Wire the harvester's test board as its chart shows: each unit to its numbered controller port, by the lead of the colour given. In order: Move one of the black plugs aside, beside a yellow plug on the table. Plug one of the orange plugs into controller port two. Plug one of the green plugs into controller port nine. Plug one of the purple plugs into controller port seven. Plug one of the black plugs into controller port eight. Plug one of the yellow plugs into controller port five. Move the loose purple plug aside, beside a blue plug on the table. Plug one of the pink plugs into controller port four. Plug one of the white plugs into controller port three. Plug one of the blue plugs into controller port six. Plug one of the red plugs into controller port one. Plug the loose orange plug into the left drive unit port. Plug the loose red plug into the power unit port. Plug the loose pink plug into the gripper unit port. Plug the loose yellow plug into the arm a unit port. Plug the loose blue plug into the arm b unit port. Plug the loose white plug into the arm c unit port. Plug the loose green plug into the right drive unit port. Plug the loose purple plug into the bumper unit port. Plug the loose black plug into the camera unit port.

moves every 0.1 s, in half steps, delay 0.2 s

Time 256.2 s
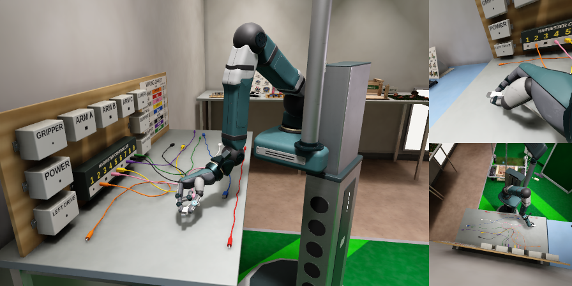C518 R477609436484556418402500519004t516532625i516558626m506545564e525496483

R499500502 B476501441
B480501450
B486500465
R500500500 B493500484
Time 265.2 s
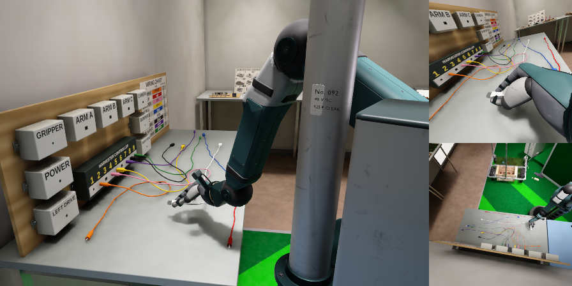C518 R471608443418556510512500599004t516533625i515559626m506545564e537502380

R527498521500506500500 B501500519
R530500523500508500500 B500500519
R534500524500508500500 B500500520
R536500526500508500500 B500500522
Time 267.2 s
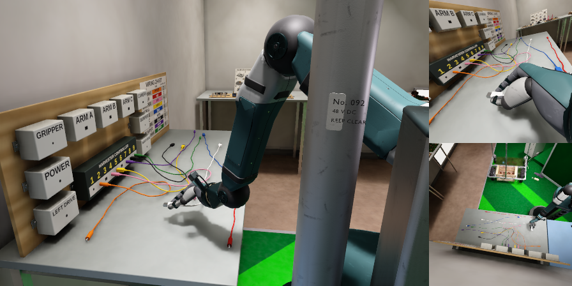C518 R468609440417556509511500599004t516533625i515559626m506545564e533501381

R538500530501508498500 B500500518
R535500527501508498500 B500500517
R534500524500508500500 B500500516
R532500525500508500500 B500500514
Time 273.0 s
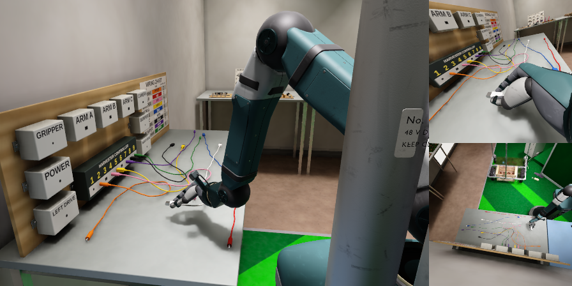C518 R470608442418556511513500599004t516533625i516559626m506545564e530499384

R539500526500510500500 B502500523
R539500528500510500500 B502500522
R539500528501510498500 B501500521
R537498527501508498500 B501500520
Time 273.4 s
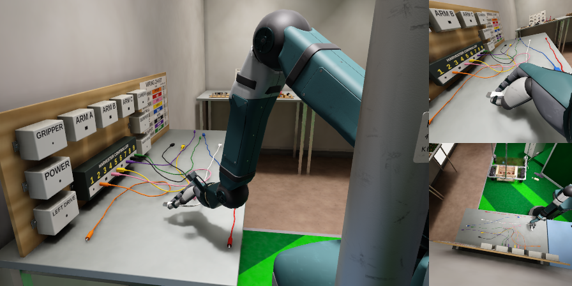C518 R468608440418556510512500599004t516533625i516559626m506545564e529498384

R536500526500508500500 B502500518
R534500524500508500500 B502500515
R532502525500508500500 B501500513
R527500521500506500500 B500500510
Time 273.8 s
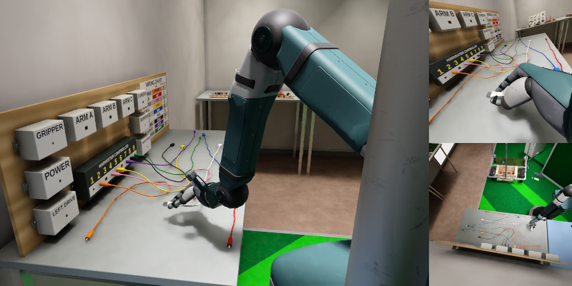C518 R469608440418556511513499599004t516533625i516559626m506545564e528498385

R522500517500506500500 B500500507
R519500514500504500500
R516500512500504500500
R512498510
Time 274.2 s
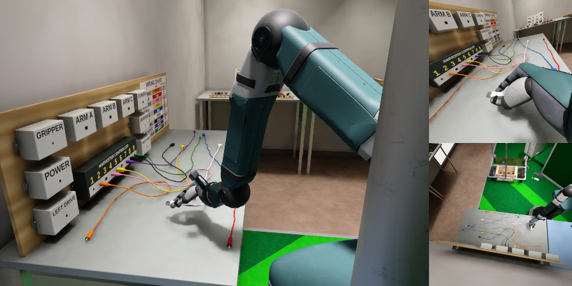C518 R471608442418556512514499599004t516533625i516559626m506545564e529498386

R508498507500502500500
R505500504
hold
hold
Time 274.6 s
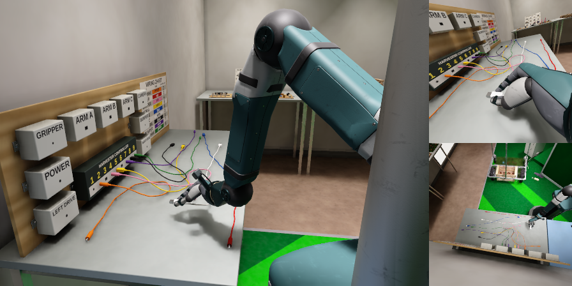C518 R473608444419556514516499599004t516533625i516559626m506545564e530498386

hold
R486494519500502503500
R468488543500502506500
R455482564501504508500
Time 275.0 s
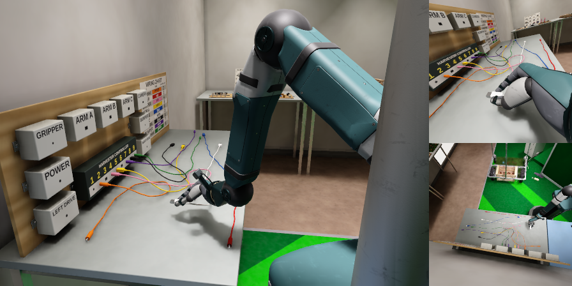C518 R473608444419556514516499599004t516533625i516559626m506545564e530498387

R446478578502504510500i502490497
R442476585502504513500t501510497i502489496
R439476585502504513500t501512497i502487496m500500499
R430482577502502510500t501513496i502486495
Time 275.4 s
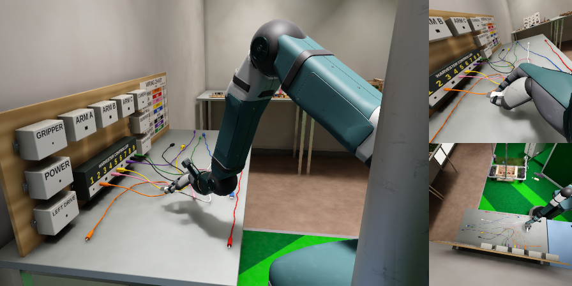C518 R462604459415551516519500598004t516533625i516559626m506545564e528502389

R421490564501498508500t501515496i502485495
R410502546500496506500t502516495i503484494
R402512531502492501500
R399518521502490501500
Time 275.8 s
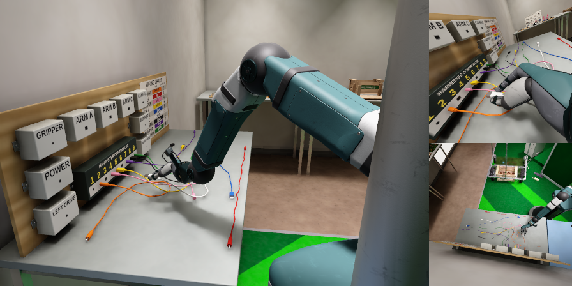C518 R445601474412544517519501598004t516533625i516558626m506545563e524511393

R402520518502492501500
R417522516500492500500
R440520511
R468512507
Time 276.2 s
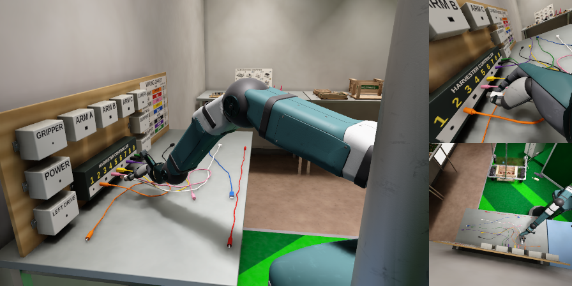C518 R423605478411544511512500599003t517533625i516557626m506545563e516527394

Rt501513496i502487496
R502500501502500501500t500512496i501488496
R503500500t500508498i500493498
hold
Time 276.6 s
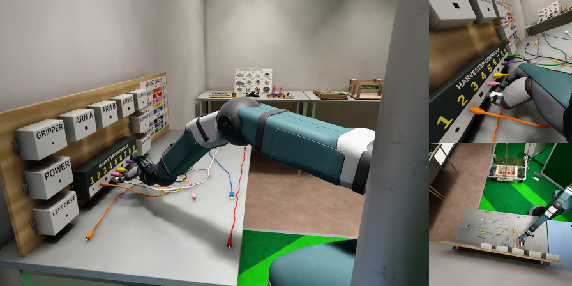C518 R417607479411544509511500599003t517533625i516558626m506545563e513536394

Rm500500501
hold
hold
hold
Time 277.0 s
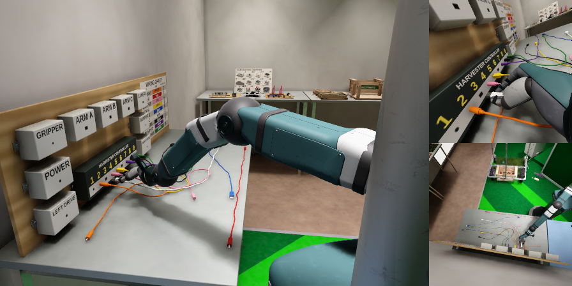C518 R418607479410544510511500599004t516533625i516558626m506545563e513536394

hold
hold
hold
hold
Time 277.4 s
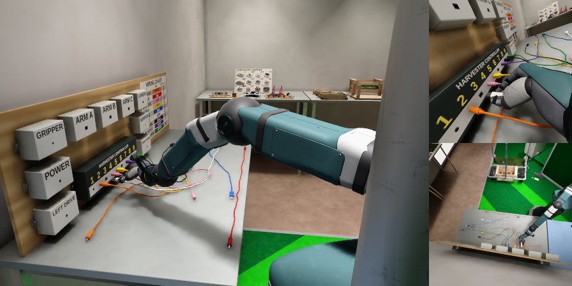C518 R418607479410544510511500599004t516532625i516558626m506545564e513536394

hold
hold
hold
hold
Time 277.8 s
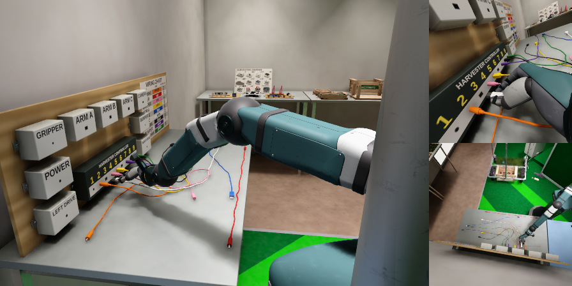C518 R418607479410544510511500599004t516532625i516558626m506545564e513536394

hold
hold
hold
hold
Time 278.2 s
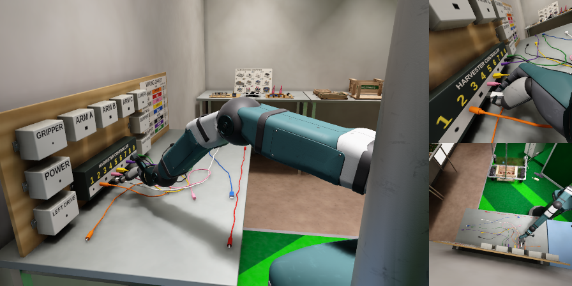C518 R418607479410544510511500599004t516532625i516559626m506545564e513536394

hold
hold
hold
hold
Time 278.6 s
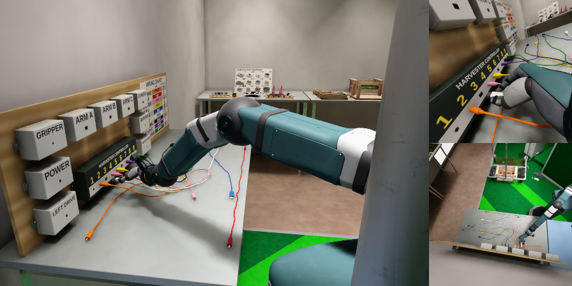C518 R418607479410544510511500599004t516532625i516559626m506545564e513536394

hold
hold
hold
hold
